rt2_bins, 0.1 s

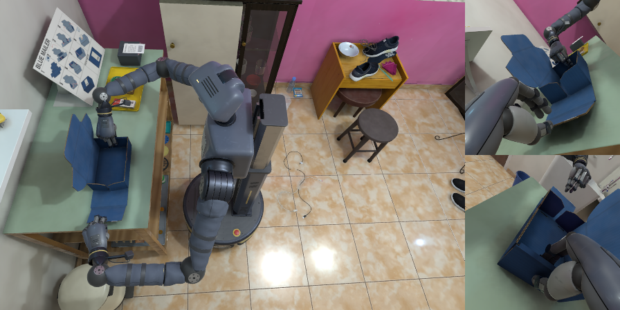R 544 -96 49, 1 9 -100, -12 99 9, 4, tips 15 36 124, 22 55 124, 7 55 123, -10 44 56, -22 41 50. L 504 293 75, 21 -56 -80, -27 75 -60, 9, tips 15 -36 124, 23 -59 125, 6 -60 125, -10 -40 66, -21 -39 59. Base. Camera 88 562 1184, -8 -47 -88, -100 1 8

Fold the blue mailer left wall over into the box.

0 128 128 128 128 128 128 255 128 128 128 128 128 128 128 128 128 128 128 128 128 128 128 128 129 116 127 128 127 252 128 124 127 128 130 127 128 130 127 128 128 127 128 127 127 128 128 128
